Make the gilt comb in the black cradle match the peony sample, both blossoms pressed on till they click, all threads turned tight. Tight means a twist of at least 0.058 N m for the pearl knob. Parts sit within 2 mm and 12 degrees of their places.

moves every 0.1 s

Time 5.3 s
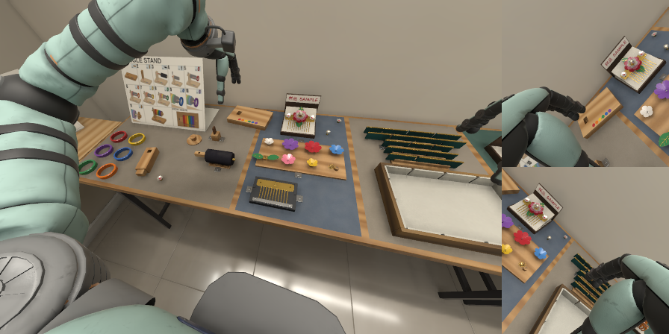C552 R580545287500600500533500595081t513490603i518589604m503590605e629521220 L487549348500600500467500405081t513510603i518411604m503411605e411532311

R500499499 L500498499
B501499504
B503496514
B506492527
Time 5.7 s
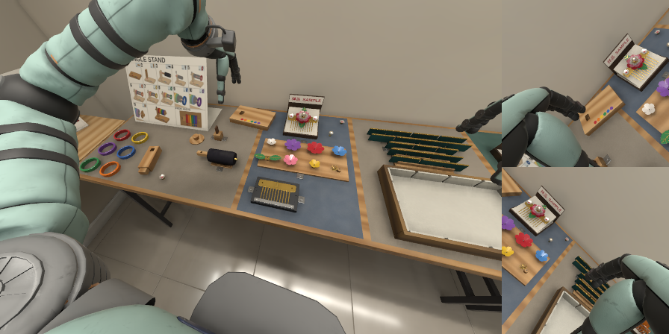C552 R580545288500600500533500595081t513490603i518589604m503590605e629521218 L487549348500600500467500405081t513510603i518411604m503411605e412532312

B509487539
R501499500 B511484551
L502499499 B513482560
B516480567
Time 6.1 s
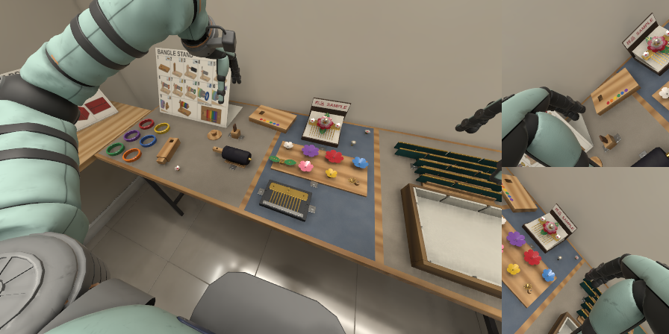C552 R580545288500600500533500595081t513490603i518589604m503590605e627521217 L487549348500600500467500405081t513510603i518411604m503411605e412532313

B517478572
B517478574
B517478573
B516479570
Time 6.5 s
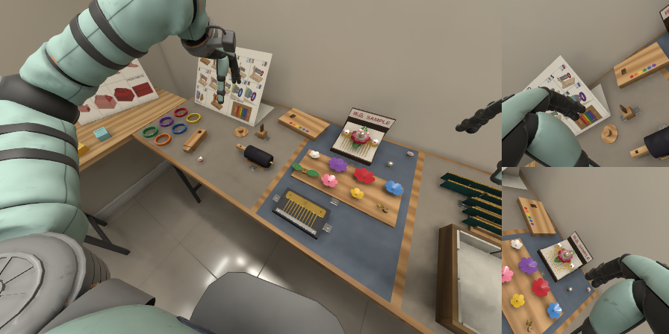C552 R580545288500600500533500595081t513490603i518589604m503590605e627521216 L487549348500600500467500405081t513510603i518411604m503411605e412532313

B515481564
B513483555
B510486546
B507490534
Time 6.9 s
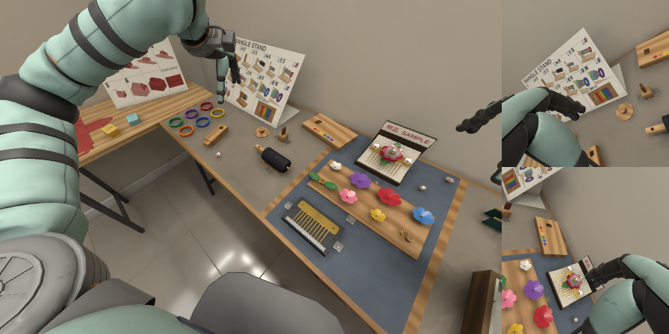C552 R580545287500600499533501595081t513490603i518589604m503590605e628521218 L487549347500600500467500405081t513510603i518411604m503411605e411532311

B504494521
hold
hold
hold
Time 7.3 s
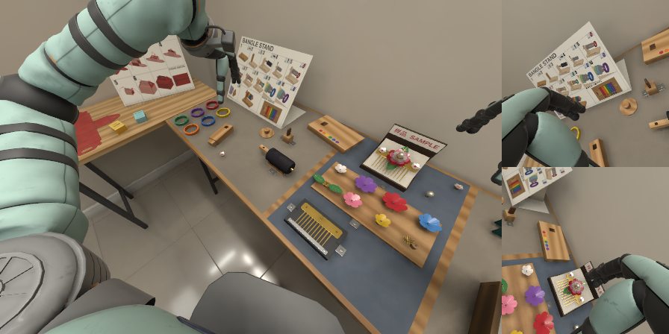C552 R580545287500600500533500595081t513490603i518589604m503590605e629521220 L487549347500600500467500405081t513510603i518411604m503411605e411532311

hold
hold
hold
Li499500500m500507500
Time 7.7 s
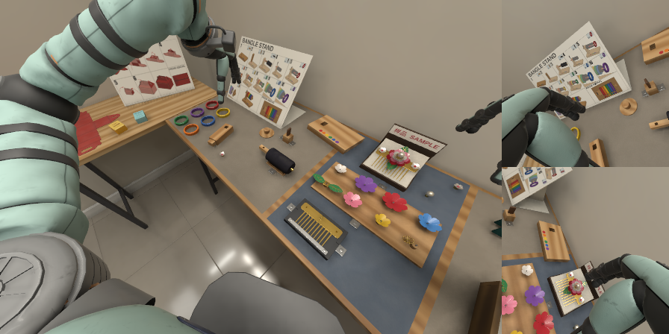C552 R580545288500600500533500595081t513490603i518589604m503590605e629521220 L487549348500600500468500405081t513510603i518411604m503411605e411532311

Li497500500m500525495
Li496500500m501545478
Li496500500m502544461
Li498500500m500528463
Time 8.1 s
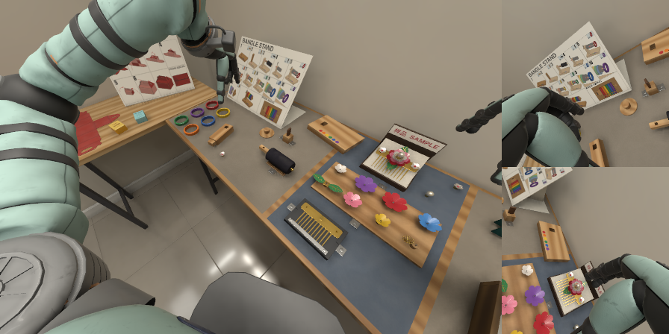C552 R580545287500600500533500595081t513490603i518589604m503590605e629521220 L487549348500600500468500405063t513510603i514412604m504459578e411532311

Li498500500
Lm501502492
Lm501500497
R500499498 L501499498t500497501i500503501
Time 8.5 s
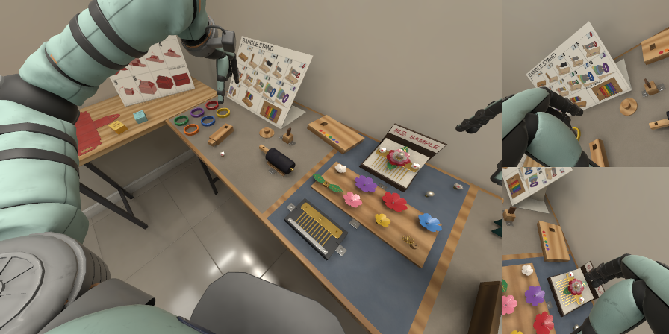C552 R580545287500600500533500595081t513490603i518589604m503590605e629521220 L487549348500600500468500405061t513511603i513412604m505463563e411532311

R504504497 L505502497500501500500t500492501i500508500m500500499
R510511496 L511506495500502500500t500489497i500511495
R519520494 L521512492500504500500t500488493i500512491
R527529491 L531518489500505500500t500489488i500511487
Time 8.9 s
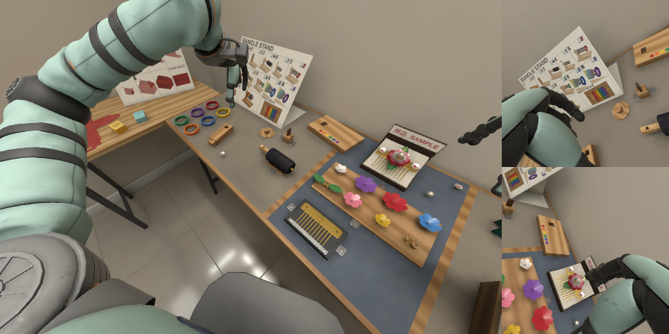C552 R586552286500600500533500595081t513490603i518589604m503590605e630523213 L494553345500600500463500407040t513497600i513426599m505463562e415534313

R532535489 L538523486500506500500t500490489i500510491
R533537489 L540525485500507500500t501489492i501510495
R533537489 L540525485500508500500t501489496i501510498
R531535490 L540526486500507499500t501491498i501505499e534523511
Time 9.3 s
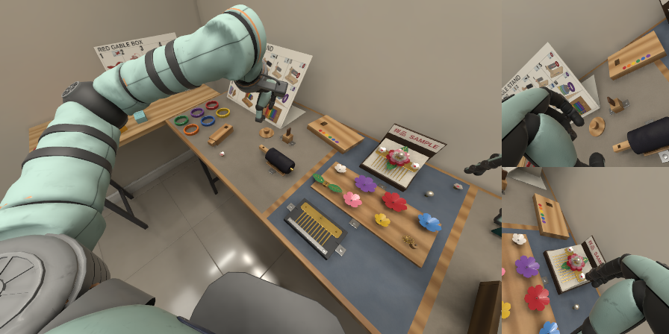C552 R601569282500600500533501595081t513490603i518589604m503590605e629523195 L511565339499600500454499411021t514485591i514438591m505463562e427540319

R526529492 L540526486500507499500t500496500i500504500
R519523494 L540526486501507499500t500499500
R511516496 L540526486501507499500
R504510497 L540526485500507500500t500499500
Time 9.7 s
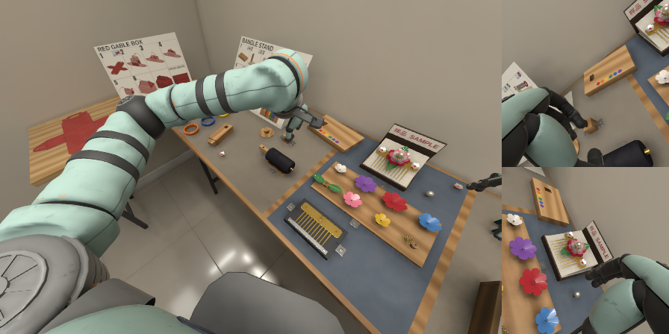C552 R608579279500600500533500594081t513490603i518589604m503590605e627521188 L530577333499600500445500417017t514482591i514441592m505463562e442549321

L540526485500507500500t500499499i500502499
L540525486500508499500t500495499i501506498m500500498
L540525486500508499500t500499500i500499500m500500501
L538526486500507499500i500498501m500500501
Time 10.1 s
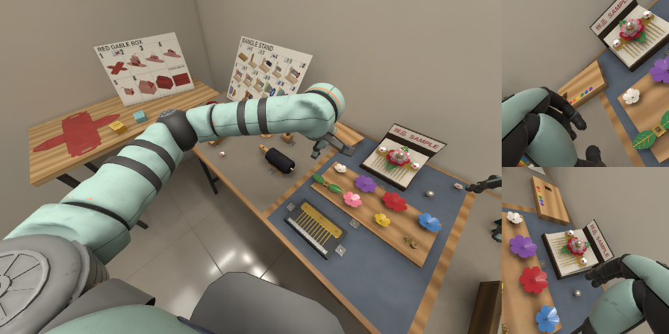C552 R608579279500600500533500595081t513490603i518589604m503590605e627521188 L546587328499600500437499423013t514479590i515444590m505463561e458557320

L534527488500506499500m500500501
L527529490501505499500t500501500
L517530493501503499500
L509529497500502499500
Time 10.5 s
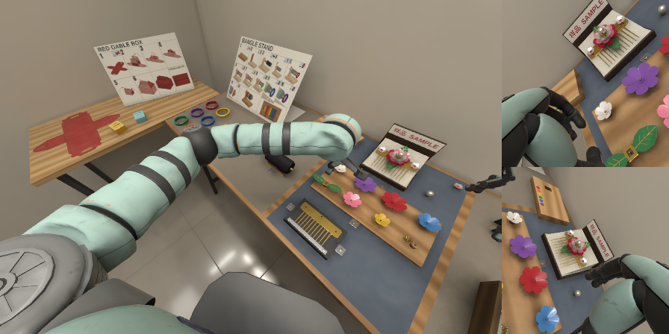C552 R608579279500600500533500594081t513490603i518589604m503590605e626521188 L559602324499600500431499428016t514480590i514441592m505463562e468565316

L503527499
L500525499
R499499499 L498523500
R499499499 L498521499
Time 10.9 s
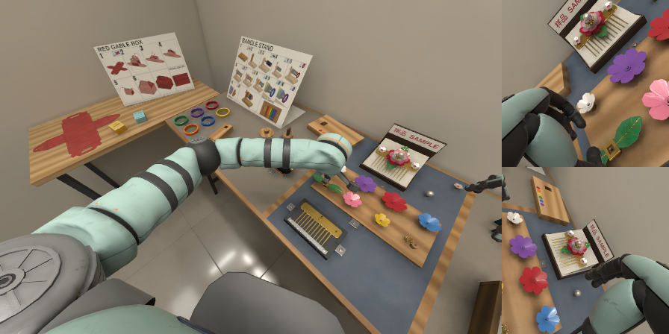C552 R608579279500600500533500595081t513490603i518589604m503590605e627521188 L560613324500600500431499428016t514480590i514441592m505463562e469572314

L499516499
L499510500
L499504500
hold
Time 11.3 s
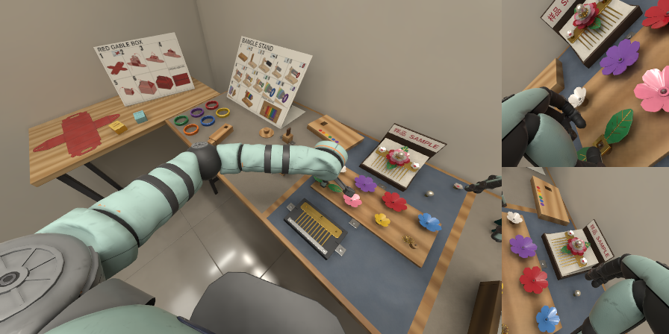C552 R608579279500600500533500595081t513490603i518589604m503590605e627521188 L560618324500600500430500428016t514480590i514441592m505463562e468575312

L498498499
hold
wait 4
R498497499 L498497499
hold
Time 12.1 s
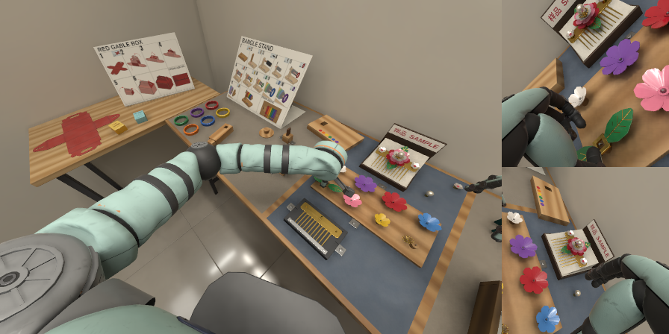C552 R608579279500600500533500595081t513490603i518589604m503590605e627521188 L559618324500600500431500428016t514480590i514441592m505463562e468575313

hold
L499498499
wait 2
L498501500
L498505500500501500500
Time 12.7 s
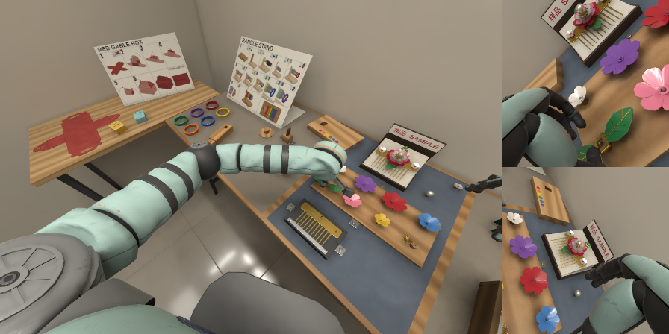C552 R608579279500600500533500595081t513490603i518589604m503590605e627521188 L559619324500600500430500428016t514480590i514441592m505463562e468575313

L498509500
L498510500500501500500
L499508500
L499505500
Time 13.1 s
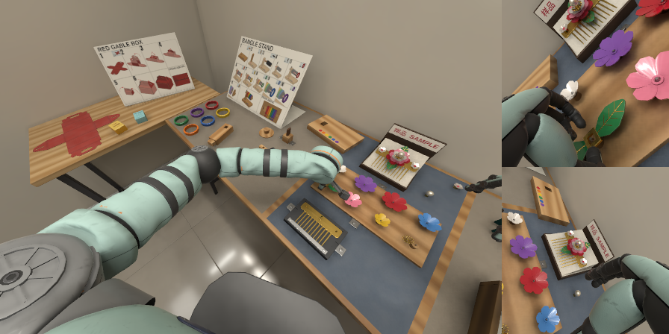C552 R608579279500600500533500595081t513490603i518589604m503590605e627521188 L559623324500600500430499429016t514480590i514441592m505463562e468577312

hold
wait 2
Lt501495500i500505500
hold
Li501505500
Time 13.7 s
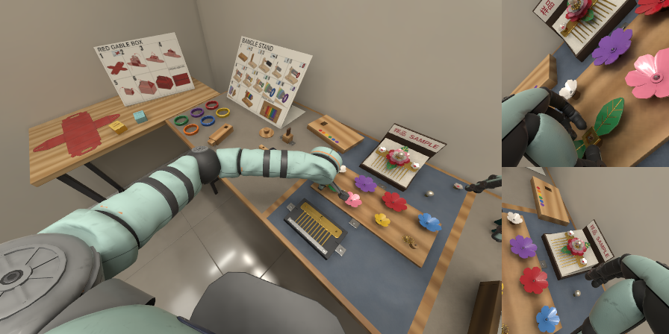C552 R608579279500600500533500595081t513490603i518589604m503590605e627521188 L559623324500600500430499429011t514477590i514444592m505463562e468578312

Li500505500
Li501505500
Lt500499500i501505500
Lt500498500i501505500
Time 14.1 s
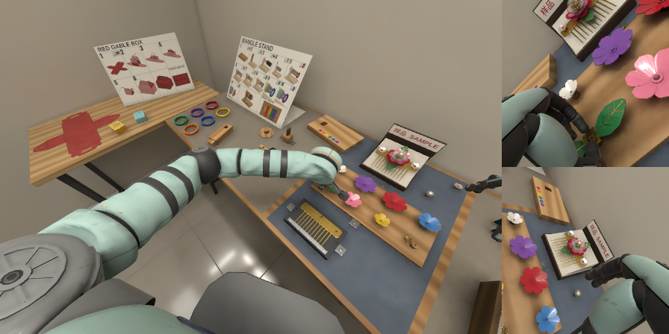C552 R608579279500600500533500595081t513490603i518589604m503590605e627521188 L559623324500600500430499429007t515475591i515449592m505463562e468578312

Lt500500499i500502499
Lt500497498i500503497m500500498
Lm500500497
Lt501495498i501504498
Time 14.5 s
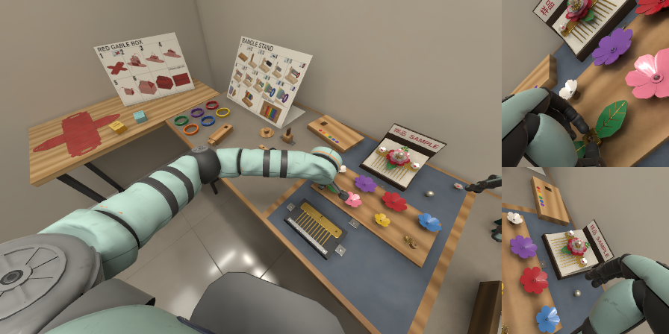C552 R608579279500600500533500595081t513490603i518589604m503590605e627521188 L559623324500600500430499429007t514476590i515449592m505463561e468578312

Lm500500497
Lm500500497
hold
hold
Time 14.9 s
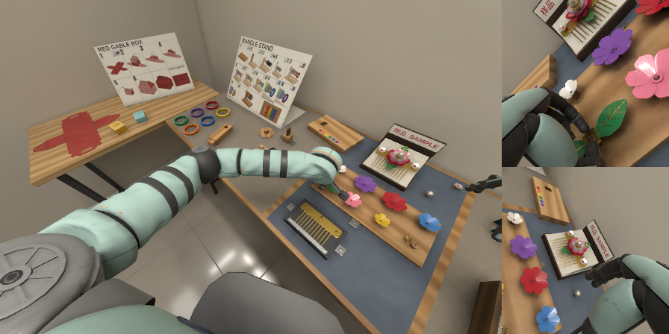C552 R608579279500600500533500595081t513490603i518589604m503590605e627521188 L559623324500600500430499429006t515475590i516449592m505463557e468578312

L499493499i500505498m500500497
L499486499
L499478500
L499472499
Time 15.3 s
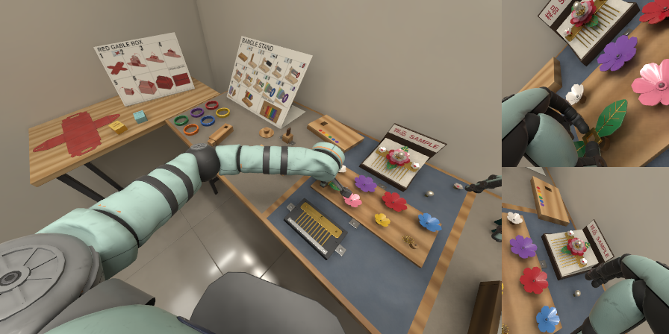C552 R608579279500600500533500595081t513490603i518589604m503590605e627521188 L559618324500600500430500429007t515475591i515449592m505463555e468575313

L498469497500503500500
L497471495500508500500
L494481488500517499500
L492492482500525499500
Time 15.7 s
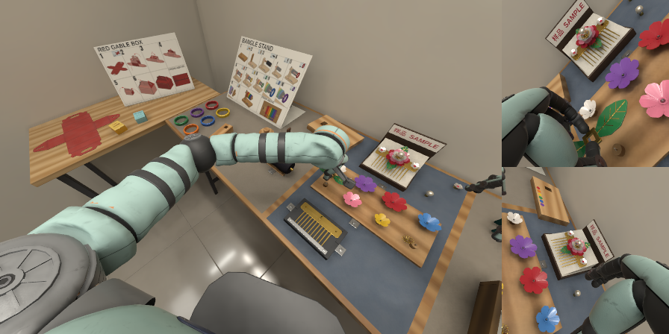C552 R608579279500600500533500595081t513490603i518589604m503590605e626521188 L558608321500600500421500439007t515475591i515449592m505463554e465570315

L491497480500529499500
L491499479500530499500
L492499478500530500500
R499498499 L492499479500530500500
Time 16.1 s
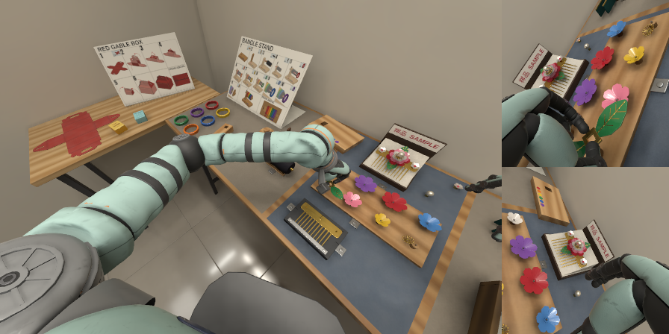C552 R608579279500600500533500595081t513490603i518589604m503590605e627521188 L555607312501600500402501479007t515475591i515449592m505463554e459571316

L492499479500530499500
L491499479499530499500
L491499479499530500500
L492499479500530500500
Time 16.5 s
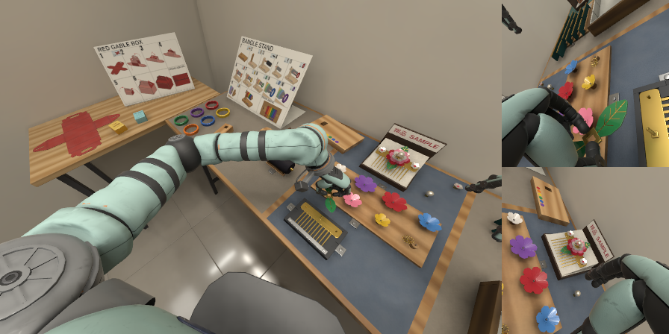C552 R608579279500600500533500595081t513490603i518589604m503590605e627521188 L552607304502600500403502524007t515475591i515449592m505463554e456572316

L492499478500530499500
L492499479500530499500
L493503482500526499500
L494507486500520500500
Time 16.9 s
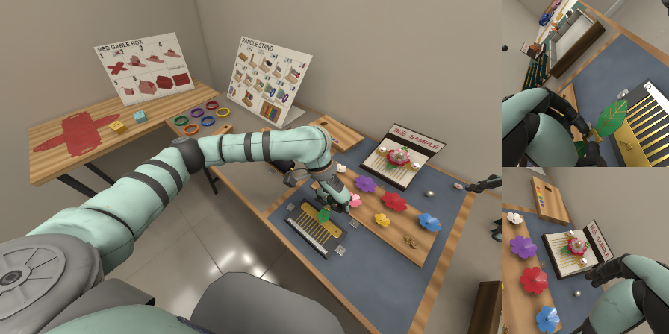C552 R608579279500600500533500594081t513490603i518589604m503590605e627521188 L549608295503600500422503563007t515475591i515449592m505463554e459573316

L495508491500512500500
L497508496500505500500
hold
hold
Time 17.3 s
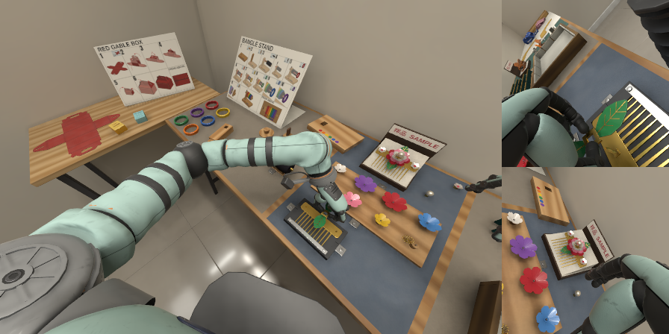C552 R608579279500600500533500595081t513490603i518589604m503590605e627521188 L548612293503600499430503571007t515475591i515449592m505463554e460575314

hold
hold
hold
L499503500499501502500
L499506501498501504500
